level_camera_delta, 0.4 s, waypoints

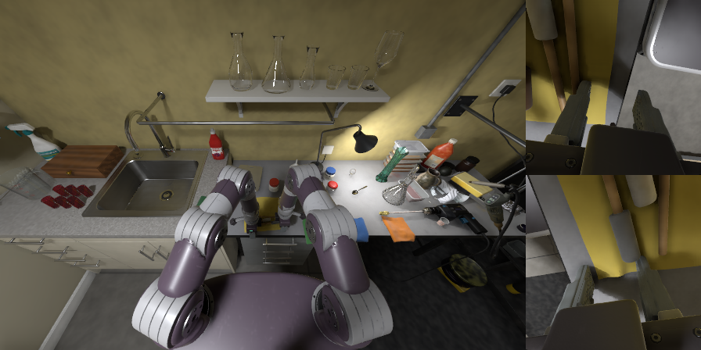R 106 885 429, 0 100 1, -1 -1 100, 48. L -52 882 392, 0 100 -4, 1 -4 -100, 48. Base. Head 0 48. Camera 1698, 0 74 67, 100 0 0

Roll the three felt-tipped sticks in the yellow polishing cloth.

R500500499500500500501 L500500504500500500500 B500500500 E497499
